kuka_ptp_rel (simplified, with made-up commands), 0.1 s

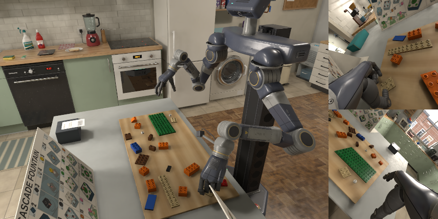R joints 76 37 -59 131 46 -103 6, 382 -260 127, 0 0 -100, 98 21 0, 96, tips 15 -12 123, 23 106 124, 6 106 125, -10 40 69, -21 39 63. L joints 89 50 -83 105 26 -77 44, 448 437 28, 0 0 -100, -81 -59 0, 24, tips 16 -19 107, 17 -74 107, 6 -44 74, -10 -40 66, -22 -39 60. Torso joints 566. Base. Camera 767 972 699, -25 -84 -47, -95 30 -3

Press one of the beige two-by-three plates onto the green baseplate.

R: SET_ring({ring_x 0.0, ring_y -0.1, ring_z -1.0})
L: PTP_REL {A1 0.45, A2 -0.59, A3 -0.65, A4 0.10, A5 -1.05, A6 0.42, A7 0.28}
L: GRIP(18.8)
L: SET_index({index_x 0.5, index_y 1.0, index_z 0.0})
